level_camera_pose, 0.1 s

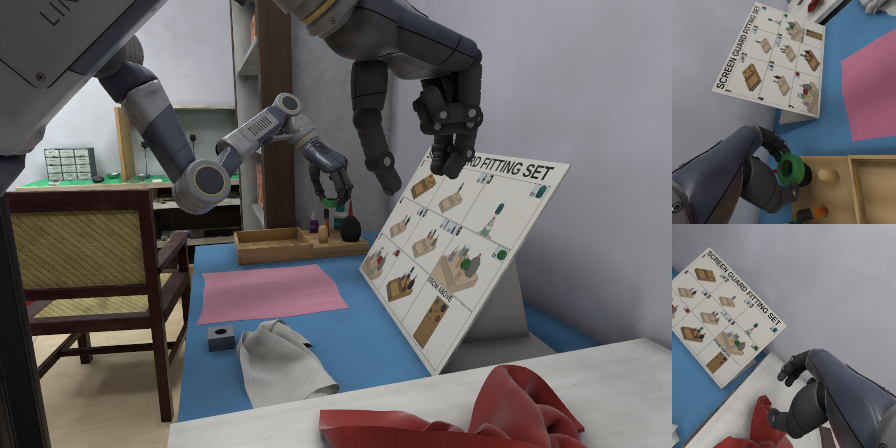R 69 36 356, 18 98 9, 87 -20 44, 40, tips 15 19 124, 24 74 125, 6 74 125, -10 40 66, -21 39 59. L -10 172 1010, 17 97 19, -77 1 63, 38, tips 16 -22 124, 24 -76 126, 7 -74 125, -10 -43 56, -22 -42 50. Base. Camera 310, 0 23 97, 100 0 0
R517509339518598509587480544040t500500500i500500500m500500500r500500500l500500500 L497543502517597519423501563038t500500500i500500500m500500500r500500500l500500500 B500500500

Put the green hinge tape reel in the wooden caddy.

Ri500499500 L492551502517597517427500568023t501485497i499508499m500506499l501501501
